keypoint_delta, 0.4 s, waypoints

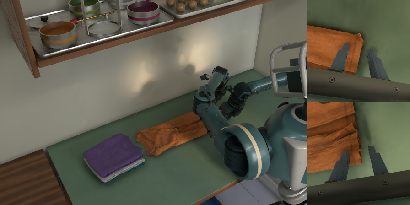R 298 1052 1276, -25 94 24, 86 11 50, 39. L 241 1052 1382, -17 98 11, 86 10 50, 38. Base. Camera 1075, -2 59 80, 100 4 0

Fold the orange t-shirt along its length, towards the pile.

R498507501 L500508501498501501498500501 B500499500
